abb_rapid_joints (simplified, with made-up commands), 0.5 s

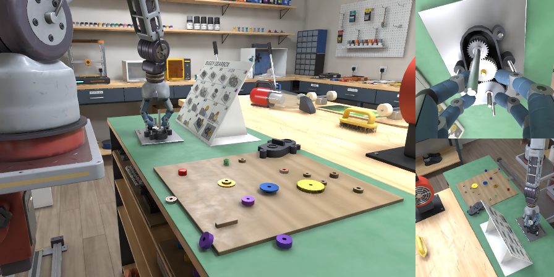R joints -52 43 111 26 13 -137, 553 471 61, 7 25 -97, -97 26 0, 28, tips 18 -22 147, 18 22 146, -18 22 146, -18 -22 147. Torso joints 520. Base. Camera 288 -566 289, 39 88 -27, 91 -41 0
MoveAbsJ [-52.1,42.7,111.5,25.8,13.2,-137.5], v10, fine, tool0;
g_MoveTo 28.2;
Set_thumb [18.5,-22.1,146.6];
Set_index [18.4,22.1,146.4];
Set_middle [-18.4,22.0,146.4];
Set_ring [-18.4,-21.9,146.7];
Set_torso [519.9];
Set_base [0.0,0.0,0.0];

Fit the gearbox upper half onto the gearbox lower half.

MoveAbsJ [-51.3,30.6,110.6,6.4,25.4,-107.6], v300, fine, tool0;
g_MoveTo 27.9;
Set_thumb [18.5,-22.7,146.7];
Set_index [18.4,22.3,147.0];
Set_middle [-18.4,21.6,146.4];
Set_ring [-18.4,-21.4,146.4];
